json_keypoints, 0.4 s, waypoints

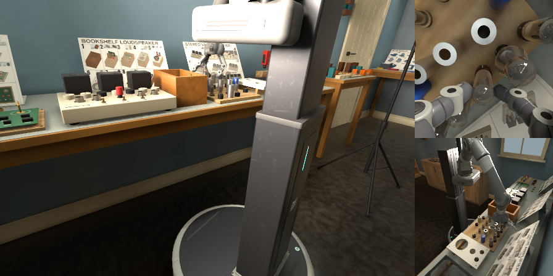R 503 -390 922, 0 0 -100, 90 43 0, 28, tips 0 -28 176, 30 123 159, 0 23 179, -30 124 157. Base. Camera -289 625 1086, 57 -71 -41, -77 -64 4
{"arm": {"points": [503.1, -390.1, 1041.5, 481.6, -400.6, 921.6, 524.6, -380.3, 921.5], "thumb": [0.0, -27.9, 176.0], "index": [30.3, 122.9, 158.7], "middle": [0.0, 23.0, 178.8], "ring": [-30.3, 124.3, 157.0]}, "base": [0.0, 0.0, 0.000]}

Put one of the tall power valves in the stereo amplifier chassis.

{"arm": {"points": [503.2, -390.3, 1051.8, 490.0, -396.9, 931.8, 516.3, -384.5, 931.8], "thumb": [0.0, -5.4, 167.1], "index": [30.3, 115.2, 164.8], "middle": [0.0, -11.5, 161.6], "ring": [-30.3, 116.2, 163.6]}}
